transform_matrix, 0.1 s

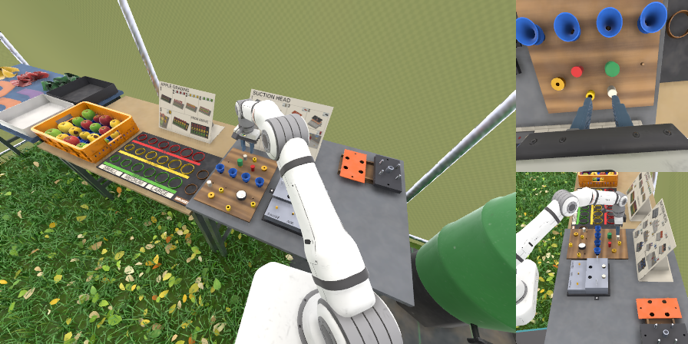R 639 420 94, -1 -1 -100, 12 99 -1, 33. Base. Camera -2 173 737, 62 19 -77, 29 -96 0
matrix: -0.992 0.124 -0.007 0.639 0.124 0.992 -0.007 0.420 0.006 -0.008 -1.000 0.094; gripper: 0.033
base: 0.000 0.000 0.000

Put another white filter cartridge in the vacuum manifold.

matrix: -0.992 0.123 -0.003 0.647 0.123 0.992 -0.002 0.437 0.003 -0.003 -1.000 0.083
